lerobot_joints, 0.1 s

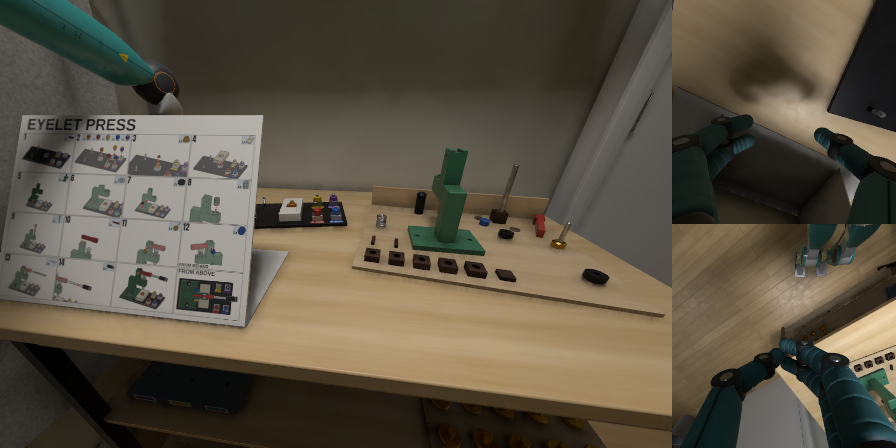R joints 98 92 -54 126 118 -102 -28, 332 -272 336, 0 1 -100, 0 100 1, 0, tips 0 -7 145, 12 3 146, -12 3 146. L joints 75 103 -94 84 -71 61 -43, 365 614 83, -1 2 -100, 81 -58 -2, 64, tips 0 41 140, 12 -40 141, -12 -40 141. Torso joints 466. Base. Head 37 26. Camera 181 55 266, 72 54 -44, 60 -80 0
{"right_j1.pos": 98.1, "right_j2.pos": 91.5, "right_j3.pos": -53.6, "right_j4.pos": 125.7, "right_j5.pos": 118.4, "right_j6.pos": -101.7, "right_j7.pos": -27.9, "right_grip.pos": 0, "right_thumb_x.pos": 0.0, "right_thumb_y.pos": -7.2, "right_thumb_z.pos": 144.9, "right_index_x.pos": 11.5, "right_index_y.pos": 3.0, "right_index_z.pos": 146.2, "right_middle_x.pos": -11.5, "right_middle_y.pos": 3.0, "right_middle_z.pos": 146.2, "left_j1.pos": 75.0, "left_j2.pos": 102.6, "left_j3.pos": -93.9, "left_j4.pos": 84.3, "left_j5.pos": -70.6, "left_j6.pos": 60.5, "left_j7.pos": -42.8, "left_grip.pos": 51, "left_thumb_x.pos": 0.0, "left_thumb_y.pos": 41.2, "left_thumb_z.pos": 139.8, "left_index_x.pos": 11.5, "left_index_y.pos": -40.1, "left_index_z.pos": 141.2, "left_middle_x.pos": -11.5, "left_middle_y.pos": -39.9, "left_middle_z.pos": 141.2, "t1.pos": 466.2, "forward.pos": 0.0, "left.pos": 0.0, "turn_left.pos": 0.0, "pan.pos": 36.9, "tilt.pos": 26.0}

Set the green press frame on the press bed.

{"right_j1.pos": 98.1, "right_j2.pos": 91.5, "right_j3.pos": -53.6, "right_j4.pos": 125.6, "right_j5.pos": 118.4, "right_j6.pos": -101.7, "right_j7.pos": -27.9, "right_grip.pos": 0, "right_thumb_x.pos": 0.0, "right_thumb_y.pos": -6.2, "right_thumb_z.pos": 144.5, "right_index_x.pos": 11.5, "right_index_y.pos": 1.6, "right_index_z.pos": 145.7, "right_middle_x.pos": -11.5, "right_middle_y.pos": 1.6, "right_middle_z.pos": 145.7, "left_j1.pos": 77.0, "left_j2.pos": 102.2, "left_j3.pos": -92.5, "left_j4.pos": 85.7, "left_j5.pos": -72.2, "left_j6.pos": 63.2, "left_j7.pos": -39.6, "left_grip.pos": 51, "left_thumb_x.pos": 0.0, "left_thumb_y.pos": 41.2, "left_thumb_z.pos": 139.9, "left_index_x.pos": 11.5, "left_index_y.pos": -39.7, "left_index_z.pos": 141.7, "left_middle_x.pos": -11.5, "left_middle_y.pos": -39.8, "left_middle_z.pos": 141.3, "t1.pos": 466.2, "forward.pos": 0.3, "left.pos": 0.0, "turn_left.pos": 0.0, "pan.pos": 36.9, "tilt.pos": 26.0}
